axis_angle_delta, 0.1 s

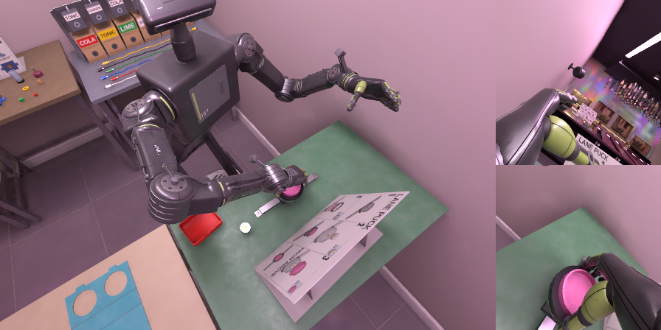R 434 -2 68, 1 -2 -100, 14 99 -2, 96, tips 15 -11 123, 22 101 125, 4 102 125, -13 98 121, -28 92 108. L 546 223 351, 40 -92 0, -85 -37 -38, 96, tips 15 12 123, 21 -106 124, 4 -106 125, -13 -107 122, -28 -104 102. Base. Camera 627 -401 870, -38 39 -83, 78 63 -6

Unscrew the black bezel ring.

right position: -0.1 -0.3 -0.2; rotation: 0.02 0.05 1.00 16.6; gripper: 8.2; thumb: 0.0 4.1 0.3; index: -0.1 -2.5 0.2; middle: 0.1 -1.9 0.0; ring: 0.1 -0.7 0.1; little: 0.0 0.0 0.0
left position: 0.0 0.0 0.0; rotation: 0.82 -0.40 0.41 0.1
base: 0.0 0.0 0.0
